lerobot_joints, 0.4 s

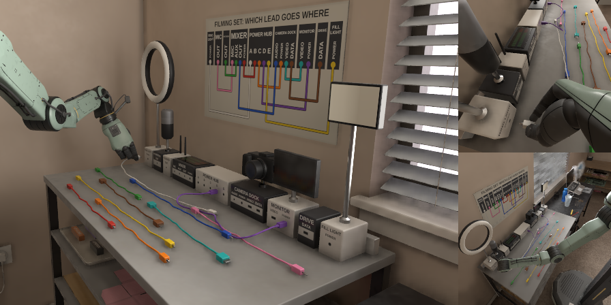R joints -56 45 54 -26 -96 155, 574 533 854, 46 42 -78, 6 -89 -45, 0, tips 20 43 149, 21 69 150, 8 54 76, -14 51 67. Torso joints 604. Base. Camera 209 -1006 1217, 44 87 -22, 89 -45 3
{"j1.pos": -56.4, "j2.pos": 45.4, "j3.pos": 54.3, "j4.pos": -26.4, "j5.pos": -95.5, "j6.pos": 154.8, "grip.pos": 0, "thumb_x.pos": 19.7, "thumb_y.pos": 42.7, "thumb_z.pos": 148.8, "index_x.pos": 21.4, "index_y.pos": 69.2, "index_z.pos": 150.4, "middle_x.pos": 8.4, "middle_y.pos": 54.3, "middle_z.pos": 76.1, "ring_x.pos": -14.0, "ring_y.pos": 51.4, "ring_z.pos": 67.2, "t1.pos": 604.2, "forward.pos": 0.0, "left.pos": 0.0, "turn_left.pos": 0.0}

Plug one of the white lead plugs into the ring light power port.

{"j1.pos": -55.4, "j2.pos": 48.4, "j3.pos": 46.7, "j4.pos": -25.8, "j5.pos": -91.4, "j6.pos": 157.5, "grip.pos": 0, "thumb_x.pos": 21.7, "thumb_y.pos": 55.9, "thumb_z.pos": 144.7, "index_x.pos": 23.4, "index_y.pos": 56.0, "index_z.pos": 146.0, "middle_x.pos": 8.4, "middle_y.pos": 53.9, "middle_z.pos": 76.2, "ring_x.pos": -13.9, "ring_y.pos": 50.8, "ring_z.pos": 68.0, "t1.pos": 604.2, "forward.pos": 0.0, "left.pos": 0.0, "turn_left.pos": 0.0}
